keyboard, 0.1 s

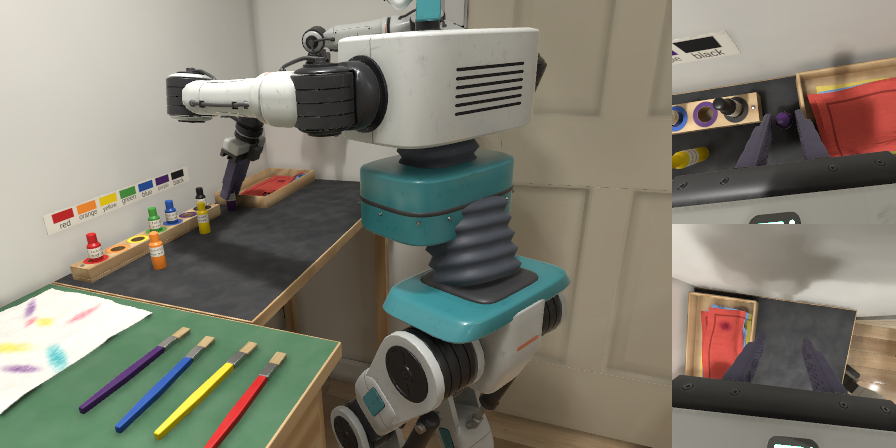R -42 220 1409, 5 98 20, 92 4 -40, 60. L -307 344 1235, -40 90 18, 40 0 92, 37. Base. Camera 397, -2 34 94, 100 5 0

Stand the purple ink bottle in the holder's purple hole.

-
